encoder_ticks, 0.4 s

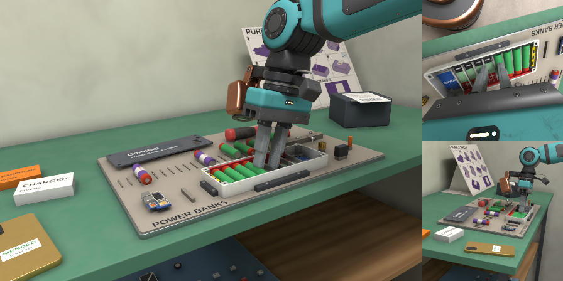R joints -5 -21 127 15 73 3, 433 85 888, 1 25 -97, 4 97 25, 23. Camera 25 431 1106, 82 -47 -32, -51 -86 -5
1995,1811,3490,2217,2875,2079,23

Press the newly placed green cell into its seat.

1991,1811,3488,2210,2877,2087,22
